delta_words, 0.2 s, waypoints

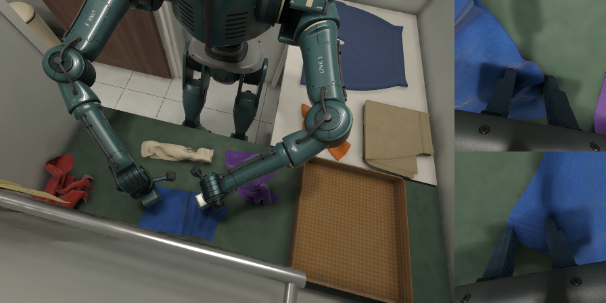R -218 736 122, 0 100 -1, 51 -1 -86, 33. L -14 737 101, -2 100 -1, 89 2 46, 33. Base. Camera 1530, 4 93 36, 100 -5 0

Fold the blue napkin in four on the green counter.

R down 4 tipaway 0 close 1 L right 1 down 4 tipaway 0 open 1 B500500500
